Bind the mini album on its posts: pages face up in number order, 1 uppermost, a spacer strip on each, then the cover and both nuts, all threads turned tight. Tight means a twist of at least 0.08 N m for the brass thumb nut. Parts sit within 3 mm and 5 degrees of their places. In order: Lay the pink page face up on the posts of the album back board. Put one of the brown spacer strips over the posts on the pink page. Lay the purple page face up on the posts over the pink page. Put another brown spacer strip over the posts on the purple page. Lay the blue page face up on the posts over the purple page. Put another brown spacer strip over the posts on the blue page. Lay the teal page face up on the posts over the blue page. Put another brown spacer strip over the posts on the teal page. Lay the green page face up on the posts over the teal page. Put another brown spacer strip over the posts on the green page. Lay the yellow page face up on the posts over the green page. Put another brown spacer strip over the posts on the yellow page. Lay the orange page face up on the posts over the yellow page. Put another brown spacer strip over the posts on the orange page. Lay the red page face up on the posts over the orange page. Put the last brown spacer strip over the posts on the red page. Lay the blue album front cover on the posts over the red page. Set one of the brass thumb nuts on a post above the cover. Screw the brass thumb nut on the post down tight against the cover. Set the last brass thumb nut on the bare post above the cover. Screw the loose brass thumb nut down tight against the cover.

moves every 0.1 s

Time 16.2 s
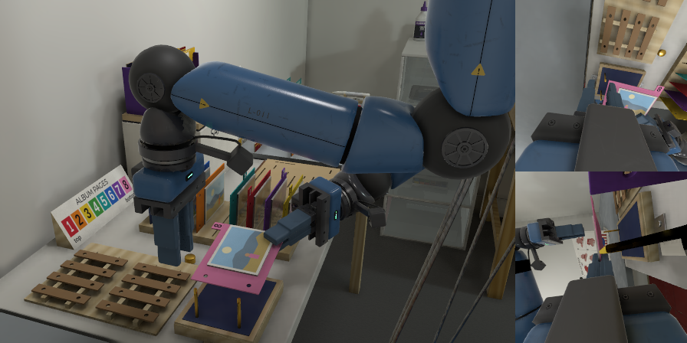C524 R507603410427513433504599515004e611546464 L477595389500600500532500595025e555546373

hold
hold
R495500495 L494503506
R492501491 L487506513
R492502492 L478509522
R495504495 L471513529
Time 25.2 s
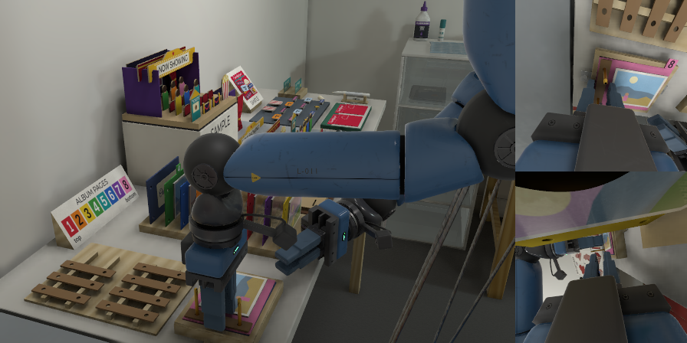C524 R512615414426513433504599515013e604545463 L490621389500600500531500595026e566544370

hold
R502490502501498503505 L500490500
R504479504503497506500 L500478501500502500500
R507465507506496509500 L501467503500505500500
R509454509508494511500 L503460506500508500500
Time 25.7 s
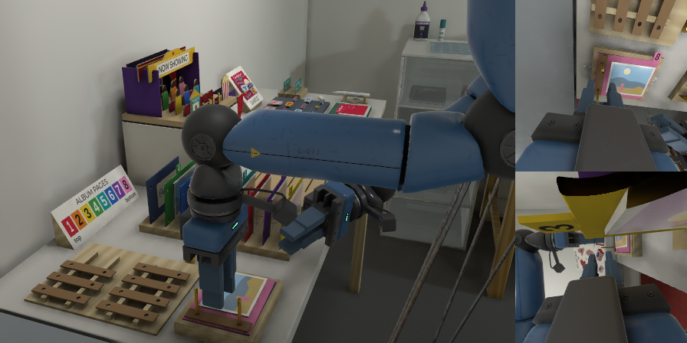C524 R514604416429510430493597522018e613546464 L490610390500600500536500593026e568544370

R508452512509493513500 L505469513500513500500
R506455514509493514500 L507483520500517500500
R503462517508493514500 L508490523499518500500
R499470520509493514500 L507492524499518501490
R496477524509493514500 L507492523500518501500
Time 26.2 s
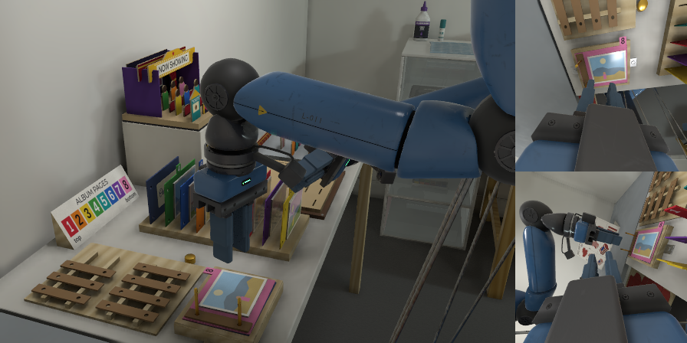C524 R516583426437506422464587535018e625545462 L494601401498600499564502577026e567544366

R495482526509493515500 L508492523500518500500
R494487528509493514500 L508492524500518500500
R492491530509493514500 L508492524500518500500
R490493531509493514500 L508492523500517500500
R489495531509493514500 L508493523500517500500
